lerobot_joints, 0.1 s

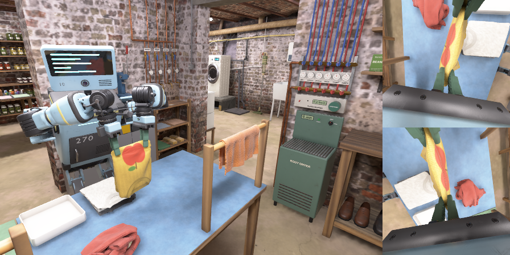R joints 134 10 -80 57 94 -100 -42, 625 -59 1111, 13 9 -99, 99 1 14, 7. L joints 138 12 -88 60 101 -95 -41, 623 65 1111, 15 -11 -98, -99 -1 -15, 10. Torso joints 386. Base. Camera 1418 -340 1478, -73 61 -32, 64 77 1
{"right_j1.pos": 134.4, "right_j2.pos": 9.9, "right_j3.pos": -79.9, "right_j4.pos": 57.1, "right_j5.pos": 94.2, "right_j6.pos": -99.9, "right_j7.pos": -41.9, "right_grip.pos": 7, "left_j1.pos": 138.1, "left_j2.pos": 12.3, "left_j3.pos": -87.7, "left_j4.pos": 59.8, "left_j5.pos": 101.3, "left_j6.pos": -94.8, "left_j7.pos": -40.6, "left_grip.pos": 9, "t1.pos": 385.7, "forward.pos": 0.0, "left.pos": 0.0, "turn_left.pos": 0.0}

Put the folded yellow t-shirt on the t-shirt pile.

{"right_j1.pos": 134.4, "right_j2.pos": 9.7, "right_j3.pos": -80.0, "right_j4.pos": 56.9, "right_j5.pos": 94.2, "right_j6.pos": -99.9, "right_j7.pos": -42.1, "right_grip.pos": 5, "left_j1.pos": 138.1, "left_j2.pos": 12.3, "left_j3.pos": -87.7, "left_j4.pos": 59.7, "left_j5.pos": 101.4, "left_j6.pos": -94.9, "left_j7.pos": -40.7, "left_grip.pos": 8, "t1.pos": 385.7, "forward.pos": -13.1, "left.pos": -31.6, "turn_left.pos": 1.7}
